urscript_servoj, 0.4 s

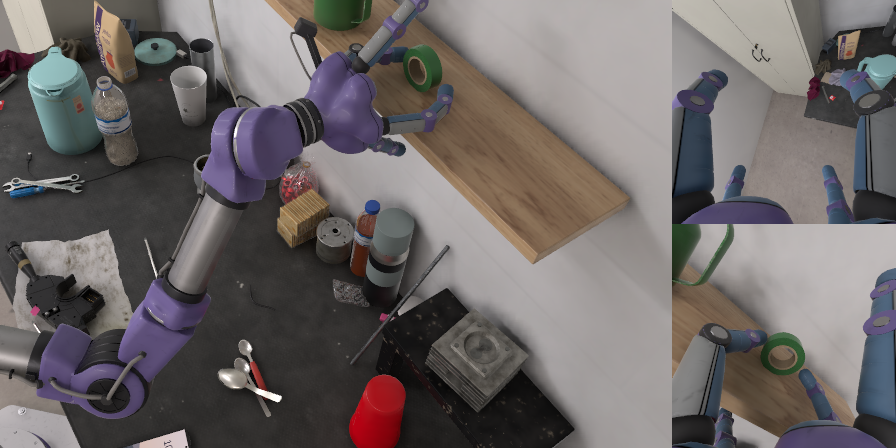R joints 56 55 87 54 -65 116, 738 -682 687, 96 -28 0, -28 -96 0, 73, tips 0 -46 178, 143 0 161, 1 46 178, -141 0 162. L joints 52 131 109 -105 116 -84, 319 555 712, 59 33 -73, 58 -81 10, 195, tips 0 110 179, 110 0 179, 0 -110 179, -110 0 179. Camera 69 -1024 1268, 52 35 -78, 63 -77 7
servoj([0.9821, 0.9581, 1.5187, 0.9476, -1.1328, 2.0293]) # right
rq_move(160) # right
set_thumb([0.000, -0.046, 0.178]) # right
set_index([0.143, 0.000, 0.161]) # right
set_middle([0.001, 0.046, 0.178]) # right
set_ring([-0.141, 0.000, 0.162]) # right
servoj([0.9006, 2.2826, 1.9036, -1.8379, 2.0253, -1.4724]) # left
rq_move(0) # left
set_thumb([0.000, 0.110, 0.179]) # left
set_index([0.110, 0.000, 0.179]) # left
set_middle([0.000, -0.110, 0.179]) # left
set_ring([-0.110, 0.000, 0.179]) # left

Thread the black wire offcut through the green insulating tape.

servoj([0.9341, 1.0273, 1.5798, 0.9834, -1.1375, 2.0940]) # right
rq_move(138) # right
set_thumb([0.000, -0.056, 0.179]) # right
set_index([0.147, 0.000, 0.157]) # right
set_middle([0.000, 0.057, 0.179]) # right
set_ring([-0.146, 0.000, 0.158]) # right
